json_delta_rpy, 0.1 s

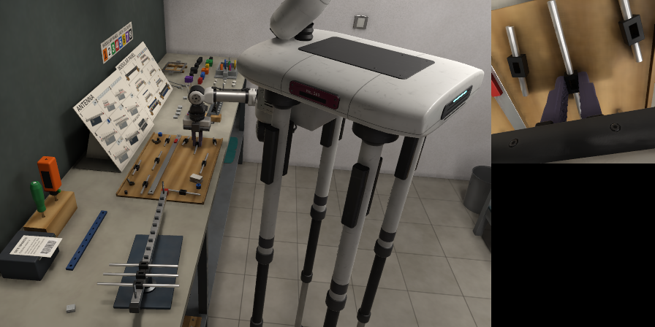R 707 -83 27, 1 0 -100, -78 -63 -1, 15. Base. Camera -475 970 917, 55 -64 -53, -74 -67 4

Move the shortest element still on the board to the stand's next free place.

{"arm": {"position": {"x": -6.0, "y": 7.0, "z": 16.3}, "rotation": {"roll": 0.0, "pitch": 0.1, "yaw": -0.5}, "grip": 0.00}}
